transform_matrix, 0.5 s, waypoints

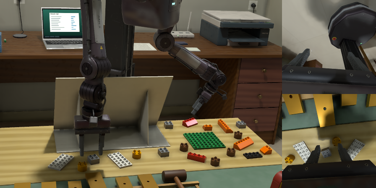R 72 -597 808, 0 0 -100, -82 -57 0, 50. L 185 349 643, -46 -19 -87, 21 -97 10, 110. Base. Camera 642 -1711 1472, -33 88 -34, 93 37 6
right matrix: 0.570 -0.822 -0.001 0.072 -0.822 -0.570 0.000 -0.597 0.000 0.001 -1.000 0.808; gripper: 0.050
left matrix: 0.862 0.206 -0.462 0.185 0.130 -0.973 -0.190 0.349 -0.489 0.103 -0.866 0.643; gripper: 0.110
base: 0.000 0.000 0.000

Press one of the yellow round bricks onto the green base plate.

right matrix: 0.570 -0.822 -0.001 0.069 -0.822 -0.570 -0.001 -0.597 0.000 0.001 -1.000 0.808
left matrix: 0.862 0.206 -0.462 0.185 0.130 -0.973 -0.191 0.349 -0.489 0.105 -0.866 0.643
